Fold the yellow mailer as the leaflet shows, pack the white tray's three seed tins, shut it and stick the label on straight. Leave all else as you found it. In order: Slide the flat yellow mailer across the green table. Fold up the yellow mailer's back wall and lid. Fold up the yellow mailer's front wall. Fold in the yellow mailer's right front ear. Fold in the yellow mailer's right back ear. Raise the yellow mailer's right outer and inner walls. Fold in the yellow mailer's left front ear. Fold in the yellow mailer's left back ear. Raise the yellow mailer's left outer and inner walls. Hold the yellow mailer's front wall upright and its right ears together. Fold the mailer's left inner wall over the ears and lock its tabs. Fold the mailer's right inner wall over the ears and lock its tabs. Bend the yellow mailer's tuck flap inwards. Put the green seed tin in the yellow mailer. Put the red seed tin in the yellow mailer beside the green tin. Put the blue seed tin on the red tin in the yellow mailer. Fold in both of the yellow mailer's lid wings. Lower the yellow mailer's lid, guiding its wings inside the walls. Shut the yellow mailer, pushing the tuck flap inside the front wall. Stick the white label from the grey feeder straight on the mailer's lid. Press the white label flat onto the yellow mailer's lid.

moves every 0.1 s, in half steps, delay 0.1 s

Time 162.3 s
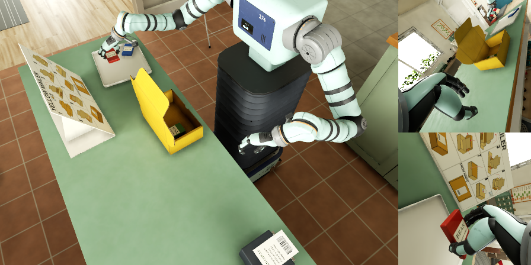C555 R398709502477592531419500441047t513509605i517569605m503569605e474696550 L540697369479598500598521500031t513483604i518439606m503439605e629694393

R589476431500448498500
R591480431499448498500
R593484430499446498500
R593490430500444498500
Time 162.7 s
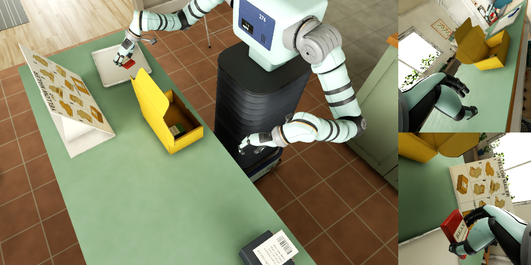C555 R418705485467592520449500414047t513509605i517569605m503569605e476698552 L539697369479598500598521500031t513483604i518439606m503439605e629694393

R591496429500444498500
R588498426499446498500
R583498421499446498500e495506470
R577498418499446498500e492504457
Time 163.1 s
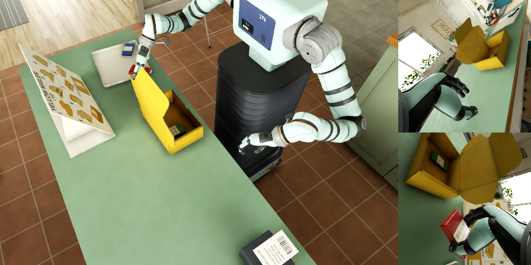C555 R436705468462592505488501401047t513509605i517569605m503569605e476698548 L539697369479598500598521500031t513483604i518439606m503439605e629694393

R574500413499446498500e487502450
R569500410500448498500e484498439
R563502408500450498500e485496433
R556508411499452498500e492498432
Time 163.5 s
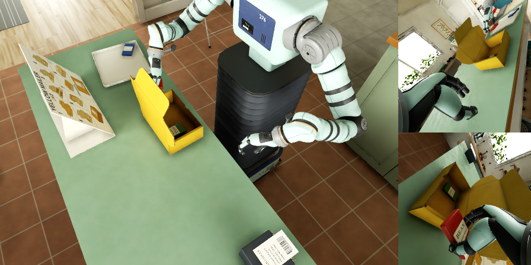C555 R451706448463593491527501404047t513509605i517569605m503569605e473698535 L539697369479598500598521500031t513483604i518439606m503439605e629694393

R548516419498456500500e499500436
R539528433498464500500e506504448
R527540447498474500500e516508461
R517554463498482500500t500518498m501494499e523516475
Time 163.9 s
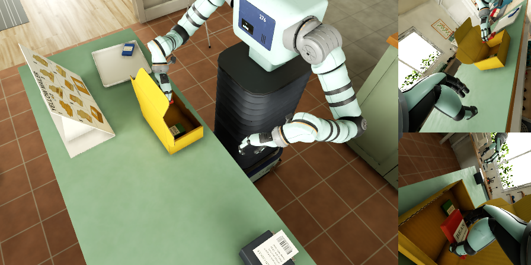C555 R460712432467593482552501414047t513509605i517569605m503569605e474699524 L539697368479598500598521500031t513483604i518439606m503439605e629694393

R509562480498488500500e526518488
R502564490e526520496
R499562498e524518502
R500556502e522516503
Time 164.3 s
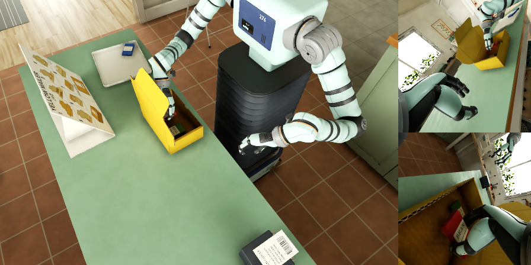C555 R460727428469593479556500417047t512509605i517568605m504569605e480703522 L539697369479598500598521500031t513483604i518439606m503439605e629694393

R500544502t500514498i500492499m500495499e518512502
R501524502t500505500i500497500m500498500
Rt500499500i500501500m500501500
Rt500499500i500502500
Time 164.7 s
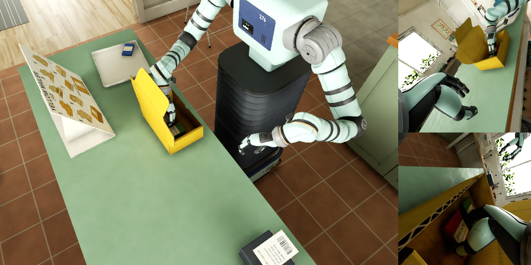C555 R460733428469593479556500417049t512508605i517569605m504569605e482705523 L540697369479598500598521500031t513483604i518439606m503439605e629694393

R500498502t500499500i500503500m500502500
Rt500499500i500503500m500503500
Rt500496500i500506500m500505500
Ri501506500m500504500
Ri501506500m500502500
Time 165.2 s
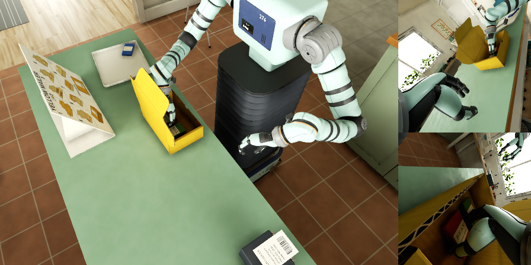C555 R460733429469593479556500417055t512505605i517572605m504573605e482705523 L539697369479598500598521500031t513483604i518439606m503439605e629694393

Rt500499500i501504500
R501492502i501504500
R501462502
R500430502t500501500i500499500
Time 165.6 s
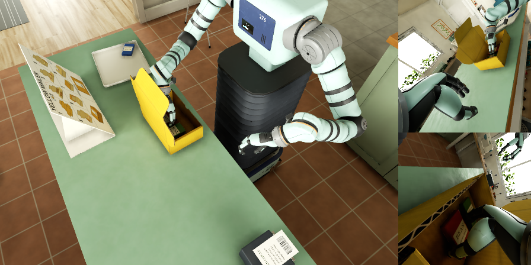C555 R461732428469593479556500417060t512503605i518577605m504574605e481704523 L539697368479598500598521500031t513483604i518439606m503439605e629694393

R500418502
R500416502i500497500
R500416502t501501500e469472484
R501422502i500499500e471472483
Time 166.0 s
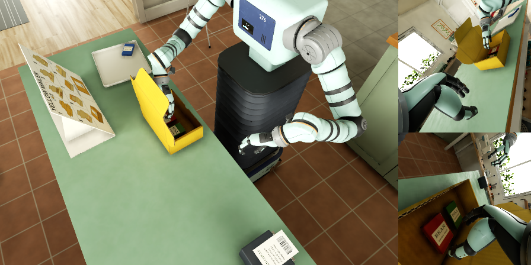C555 R460714428468593479556501417059t512503605i518575605m504574605e474698521 L539697368479598500598521500031t513483604i518439606m503439605e629694393

R501452502m499500500
hold
R500496502
hold
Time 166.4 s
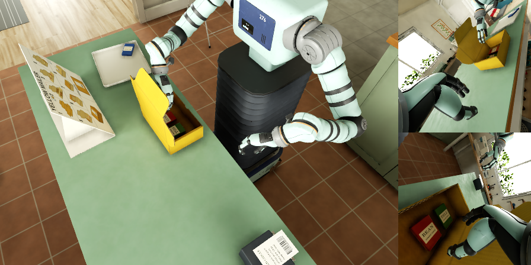C555 R460706428469593479556500417058t513504605i518575605m503574605e471695519 L539697369479598500598521500031t513483604i518439606m503439605e629694393

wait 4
R499498504
hold
hold
R501496502
R490496526500512500500t500495500i500505500m500506500
